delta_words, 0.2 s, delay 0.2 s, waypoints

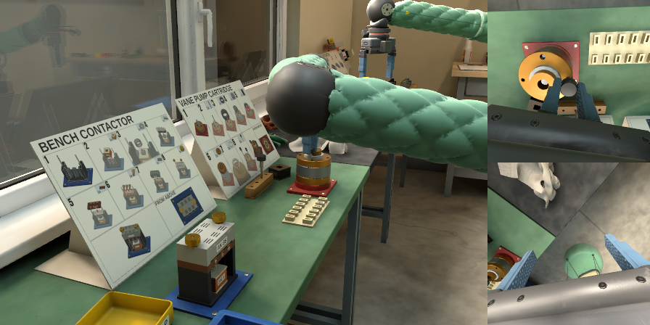R 438 194 1558, 0 100 -1, 87 0 49, 110. L 177 344 1215, 0 100 0, -62 0 -78, 24. Camera 474, 0 30 95, 100 1 0

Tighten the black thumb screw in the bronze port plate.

R right 0 ccw 1 L up 2 cw 17 close 24
